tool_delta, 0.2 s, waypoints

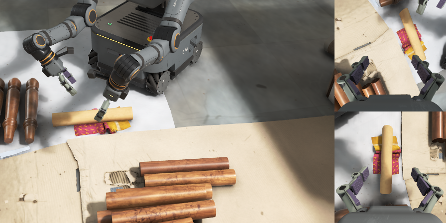R -305 1009 1361, 59 80 -6, 19 -22 -96, 106. L -171 942 1164, -39 90 21, 20 -14 97, 106. Camera 1182, 4 63 78, 100 -6 0

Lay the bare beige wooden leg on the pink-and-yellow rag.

R499500501 L500500500
